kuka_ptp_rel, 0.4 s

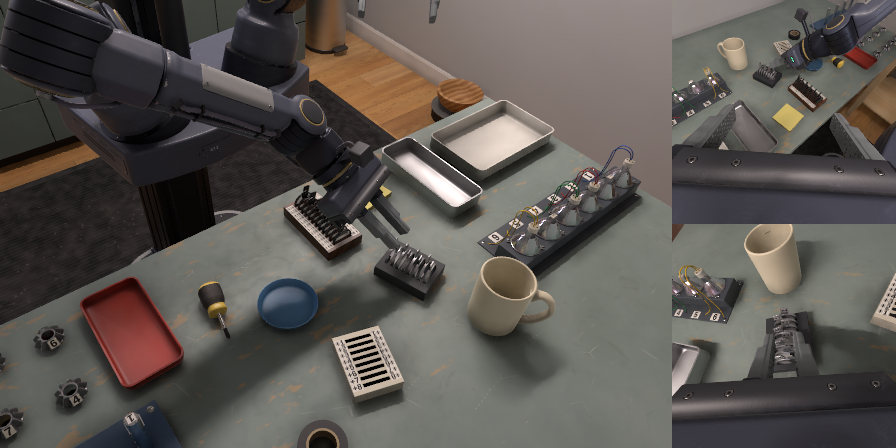R joints 18 54 42 109 45 -40 110, 594 -45 83, 74 24 -63, 15 -97 -20, 20. L joints 19 -14 -2 127 46 55 75, 370 200 283, 51 -67 -54, -81 -59 -2, 110. Torso joints 530. Camera 873 -530 666, -44 54 -72, 73 68 5

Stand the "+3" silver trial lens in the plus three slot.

R: PTP_REL {A1 0.29, A2 -0.11, A3 0.08, A4 0.38, A5 -0.28, A6 -0.06, A7 0.21}
